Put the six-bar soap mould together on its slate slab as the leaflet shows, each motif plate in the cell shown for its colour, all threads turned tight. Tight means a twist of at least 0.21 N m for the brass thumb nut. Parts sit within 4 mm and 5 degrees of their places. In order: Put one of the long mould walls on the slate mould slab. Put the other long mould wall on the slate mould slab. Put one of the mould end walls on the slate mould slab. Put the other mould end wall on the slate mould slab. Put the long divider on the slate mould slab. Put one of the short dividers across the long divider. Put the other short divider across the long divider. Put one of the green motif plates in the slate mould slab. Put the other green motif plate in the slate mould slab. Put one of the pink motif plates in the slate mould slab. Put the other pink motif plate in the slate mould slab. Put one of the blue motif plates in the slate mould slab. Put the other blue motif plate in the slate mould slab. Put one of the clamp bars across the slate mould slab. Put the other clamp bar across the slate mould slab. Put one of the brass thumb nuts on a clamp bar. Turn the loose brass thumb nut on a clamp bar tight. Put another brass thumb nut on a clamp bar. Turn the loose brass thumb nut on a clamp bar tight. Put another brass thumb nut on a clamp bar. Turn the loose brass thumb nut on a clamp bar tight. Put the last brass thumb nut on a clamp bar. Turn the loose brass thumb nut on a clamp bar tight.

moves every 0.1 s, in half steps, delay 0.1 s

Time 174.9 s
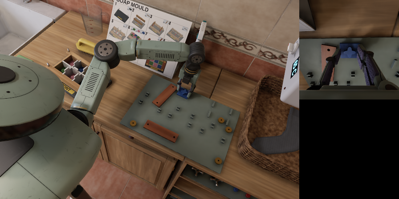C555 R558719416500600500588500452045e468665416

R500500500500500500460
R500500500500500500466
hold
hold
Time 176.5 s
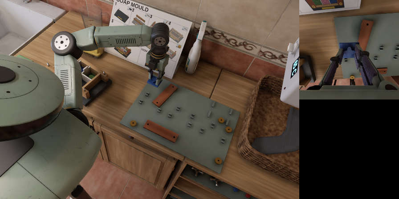C555 R516698417501600500585500448032e431656414

R380488502498506502500e393518469
R376490502e393522463
R378488502498504502500
R380490502500506502500e400502437
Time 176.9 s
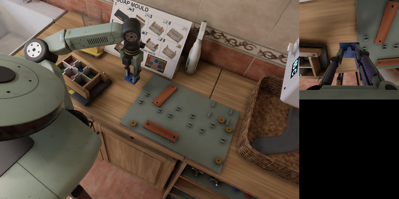C555 R490696417501600500584499445032e406660408

R376490502e399498423
R378490500498504502500e407492413
R378494502498506502500e415500411
R378498500e421498401
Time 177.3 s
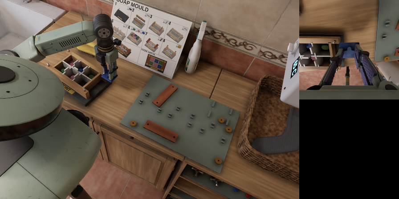C555 R464693417500600500581500442032e385661392

R382502502498504500500e431504402
R394506501498504500500e447496408
R412510501500504502500e462500425
R446514500e477510459
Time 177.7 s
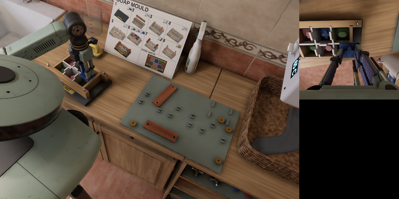C555 R440694418501600499580499440032e370661371

R470518501e485514480
R486516502
R496512500
hold
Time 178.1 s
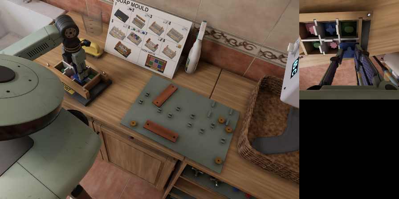C555 R434698418500600499579500439032e366663365

R500502500
hold
hold
R502504500
R502508500e502494496
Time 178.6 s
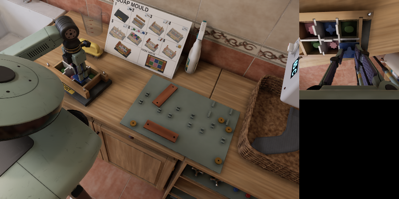C555 R434698418500600500579500439032e366664365

R502510500e502490492
R500510500e500488488
R500512500e500488488
R500512500e500490490
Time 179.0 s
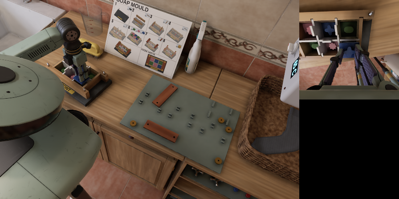C555 R434701418500600500579500439032e366662364

R500510500e500498496
R500510500e498502498
R500512500
R500512500
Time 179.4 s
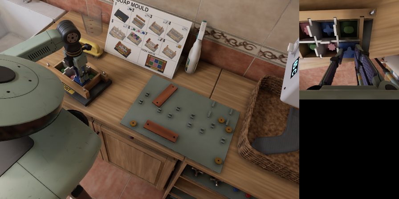C555 R434703418500600500579500439032e366661362

R500510500
R500510500
R500510500
R500508500
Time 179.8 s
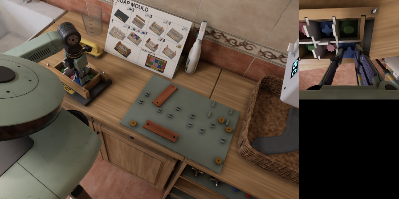C555 R434705418500600499579500439032e365662362

hold
hold
R500500500500500500510
R500500500500500500503
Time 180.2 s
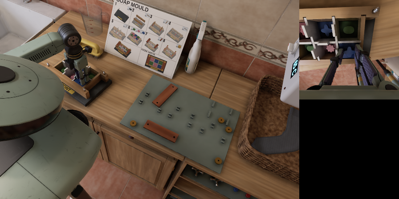C555 R434706418500600500579500439032e365663362

hold
hold
hold
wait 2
R500490500500500500494
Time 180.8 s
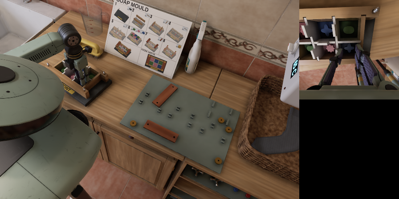C555 R434706418500600500579500439035e365663362

R502478500500502500523
R508460500
R524450497
R560462496e529474543
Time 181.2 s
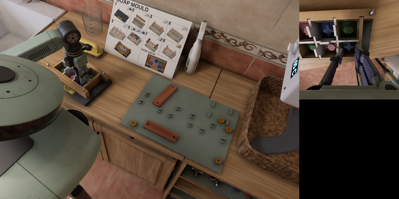C555 R435701418500600500579500438035e366661363

R596484495e543486577
R616496494e555492592
R620500494e565498598
R620504492e573494592
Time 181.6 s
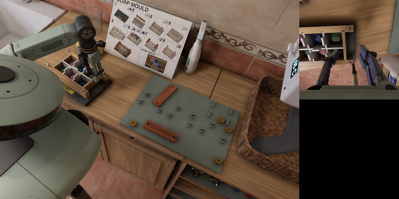C555 R453696416499600500579500438058e375656377

R618508494500502498500e579506593
R618514494e587504585
R620520492e592492571
R616524492e594486557
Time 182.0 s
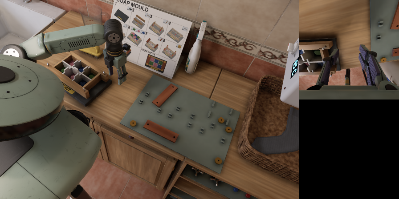C555 R479698415499600499578500437058e393656397

R616526494e602512565
R614530494502502498500e604524561
R616534494e606514547
R616534494
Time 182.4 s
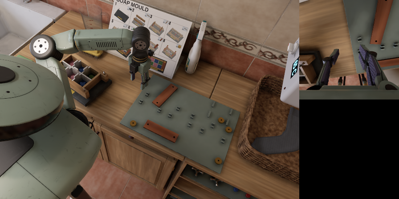C555 R504703413499600499578500437058e416657410

R614534494
R596532497
R576528498
R550526498
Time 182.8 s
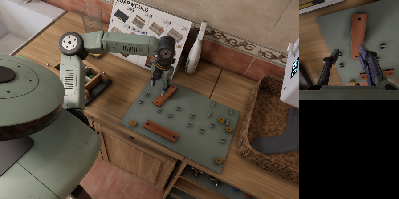C555 R528710412499600500577501437058e439658416

R526526501
R508520504
R502512502500502498500
hold
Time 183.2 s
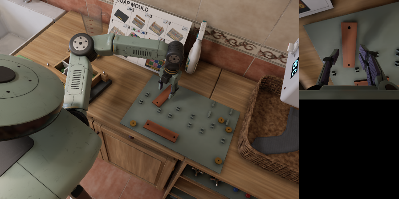C555 R535715411500600500578500437058e446660417

R498504500
hold
hold
hold
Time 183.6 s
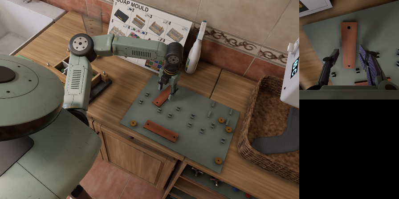C555 R535717411500600500577500436058e445660417

R500512500
R498526498
R498524498
R500514500
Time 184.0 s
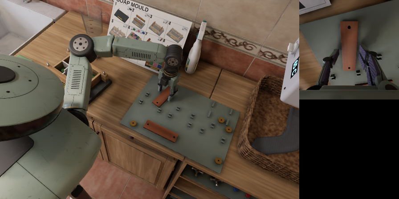C555 R535720411500600500577500436058e445661418

R500508500
hold
R500500500
R500498500500500500460
R500500500500500500460
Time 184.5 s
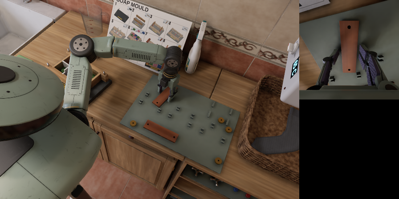C555 R535721411500600500577500436058e445662418

R500500500500500500460
R500500500500500500460
R500500500500500500460
R500500500500500500490
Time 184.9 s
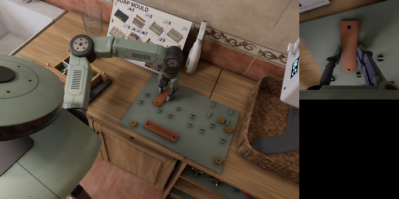C555 R535721411500600500577500436044e445662418

R500500500500500500490
R500500500500500500490
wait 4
R494482498
R484464495
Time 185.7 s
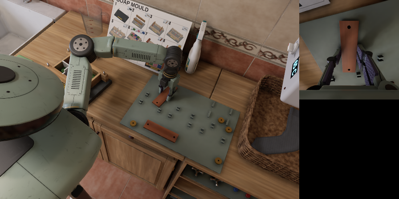C555 R535721411500600500577500436043e445662418

R458450485500498500500
R431446478e436484488
R409442471e420510495
R399444469e414512489
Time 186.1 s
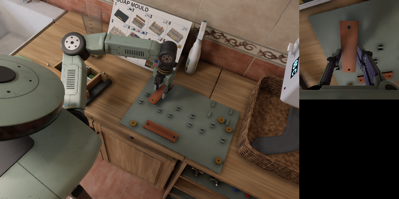C555 R526712408501600501577500437043e436658416

R391450476498498502500e405500477
R387456484e399492463
R384464494498498502500e390492452
R382472502e392508449
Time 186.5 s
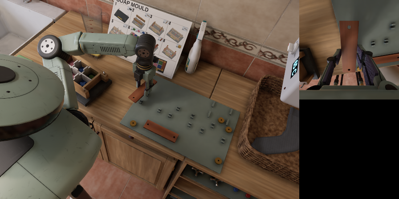C555 R503700403501600501578500438043e415659411

R378480512498498502500e394522447
R379488520e396516433
R381494526e399498413
R381496532500498502500e407490401
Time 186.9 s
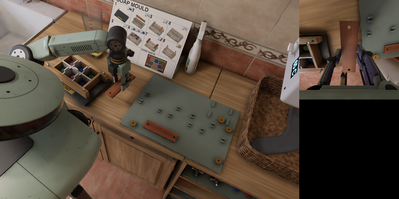C555 R478696405501600500579499438043e391662399

R381498534e419498403
R381500536500498502500e433496400
R381500536e445504410
R381498538500498502500e457496413
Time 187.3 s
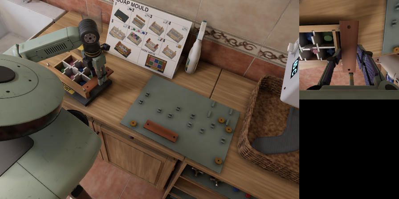C555 R452696412501600500579499439043e373661377

R387500544e468498429
R390500550e480486437
R394500557502498502500e489492460
R398500567e494506488
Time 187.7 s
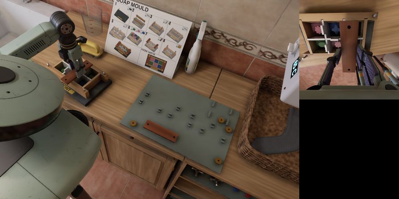C555 R427696422501600499580499440043e366661361

R411502583500498500500
R425502592
R439502590502498502500
R452502578
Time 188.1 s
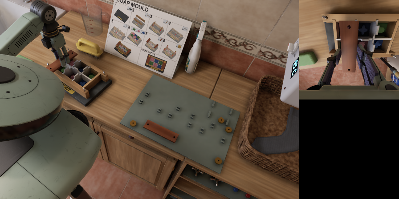C555 R408695438501600499581498441043e366663364

R470510553
R485518531
R494518514
R500510504
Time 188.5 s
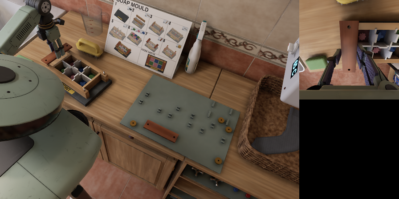C555 R400698450501600500581499442043e368664370

R500506502
R500504500
hold
hold
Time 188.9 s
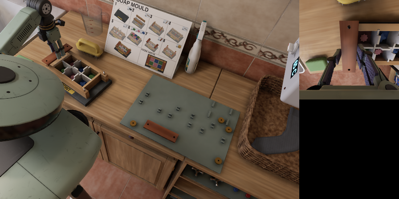C555 R400699451500600500581500442043e368665371

hold
R500502500
R500508500
R500512500
R500512500
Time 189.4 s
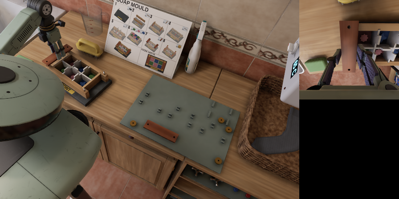C555 R400700451500600500581500442043e368665370

R500510500
R500510500
R500510500
R500512500
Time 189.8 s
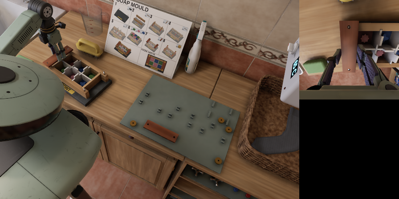C555 R400703451500600500581500442043e367667370

R500512500
R500512500e500494496
R500512500e500488492
R500498500e498506500
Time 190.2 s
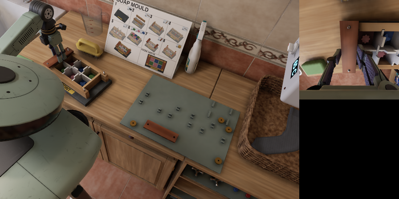C555 R400705451500600500581500442043e367667370

hold
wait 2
R500498500
hold
hold
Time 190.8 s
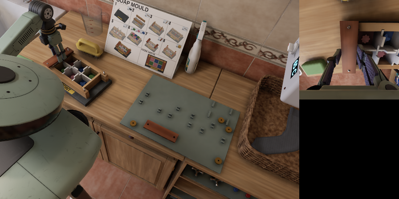C555 R400704451500600500581500442043e367667370

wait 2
R500504498e500494496
R500510498e502488494
R500512500e502486494
R500512500e502488496
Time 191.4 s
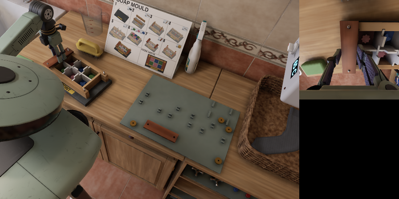C555 R400705451500600500581500442043e367666369

R500500500e500502502
hold
hold
hold
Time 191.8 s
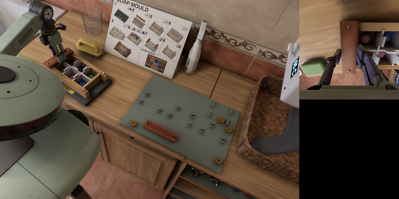C555 R400705451500600500581500442043e367665369

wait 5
R500504500
R500508500
R500510500
R500510502
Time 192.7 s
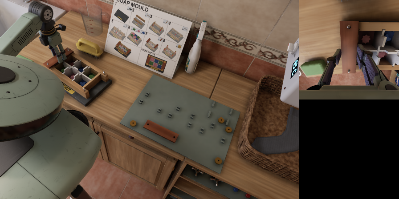C555 R400706451501600501581500442043e367666369

R500508502498500502500
hold
hold
R500500500500500500500
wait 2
